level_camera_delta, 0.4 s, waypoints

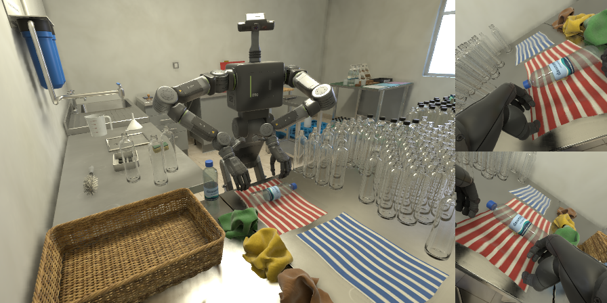R 48 559 959, 14 99 5, 52 -3 -85, 29, tips 15 25 124, 21 69 125, 4 69 125, -12 69 121, -28 71 109. L 217 559 1043, -9 99 -11, -59 4 81, 29, tips 15 -25 124, 21 -69 125, 4 -69 125, -12 -70 122, -28 -71 110. Base. Camera 604, -2 38 93, 100 4 0

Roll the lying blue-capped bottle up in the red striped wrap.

R500522501500500500499t500500500i500500500m500500500r500500500l500500500 L498521500500500500501t500500500i500500500m500500500r500500500l500499500 B500500500
